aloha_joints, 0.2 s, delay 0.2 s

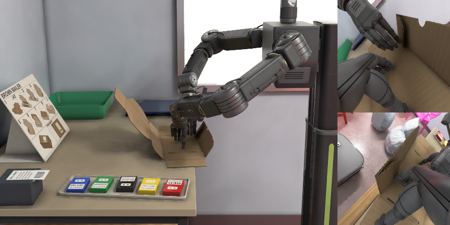R joints 85 41 -117 105 94 -42 -38, 421 -113 837, 3 -23 -97, -11 97 -23, 81, tips 13 -10 103, 17 88 105, 3 91 105, -11 90 102, -23 88 86. L joints 58 35 -86 92 86 -42 -37, 462 27 813, 1 -3 -100, -9 100 -4, 81, tips 13 11 102, 18 -89 104, 4 -90 105, -11 -90 102, -24 -88 86. Torso joints 747. Base. Camera 437 1910 1425, 4 -97 -25, -100 -4 -2
[1.015, 0.603, -1.509, 1.602, 1.495, -0.740, -0.652, 1.00, 0.013, 0.011, 0.102, 0.018, -0.089, 0.104, 0.004, -0.090, 0.105, -0.011, -0.090, 0.102, -0.024, -0.088, 0.086, 1.485, 0.710, -2.037, 1.831, 1.638, -0.737, -0.670, 1.00, 0.013, -0.010, 0.103, 0.017, 0.088, 0.105, 0.003, 0.091, 0.105, -0.011, 0.090, 0.102, -0.023, 0.088, 0.086, 0.747, 0.000, 0.000, 0.000]

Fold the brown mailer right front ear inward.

[1.006, 0.590, -1.521, 1.572, 1.496, -0.750, -0.668, 0.91, 0.011, 0.007, 0.103, 0.018, -0.090, 0.105, 0.005, -0.067, 0.107, -0.012, -0.090, 0.102, -0.024, -0.088, 0.086, 1.539, 0.783, -1.967, 1.778, 1.783, -0.853, -0.819, 1.00, 0.013, -0.011, 0.103, 0.018, 0.090, 0.104, 0.003, 0.090, 0.105, -0.011, 0.090, 0.102, -0.024, 0.088, 0.085, 0.746, 0.000, 0.000, 0.000]
